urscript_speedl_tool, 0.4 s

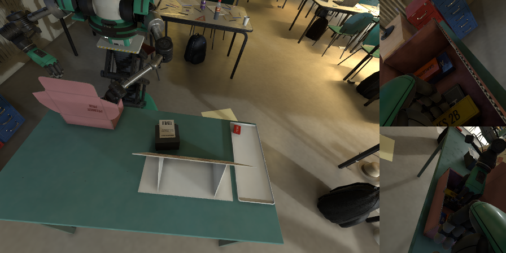R -616 617 762, -1 100 0, 97 0 -25, 10, tips 15 34 125, 21 60 125, 4 59 125, -12 61 121, -28 62 109. L -366 748 638, 0 100 0, 100 0 -6, 30, tips 15 -23 125, 21 -68 126, 4 -67 125, -12 -67 122, -27 -64 109. Base. Camera 1557, 10 78 62, 99 -13 0

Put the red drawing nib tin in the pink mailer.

speedl(in_tool([0.000, 0.000, 0.000, 0.00, 0.00, 0.00]), a=5) # right
rq_move(229) # right
set_thumb([0.000, 0.000, 0.000]) # right
set_index([0.000, 0.000, 0.000]) # right
set_middle([0.000, 0.000, 0.000]) # right
set_ring([0.000, 0.000, 0.000]) # right
set_little([0.000, 0.000, 0.000]) # right
speedl(in_tool([0.000, 0.000, 0.000, 0.00, 0.00, 0.00]), a=5) # left
rq_move(139) # left
set_thumb([0.000, 0.013, 0.000]) # left
set_index([0.000, -0.017, 0.000]) # left
set_middle([0.000, -0.018, 0.000]) # left
set_ring([0.000, -0.021, 0.000]) # left
set_little([0.000, -0.032, 0.000]) # left
set_base([0.000, 0.000, 0.000])
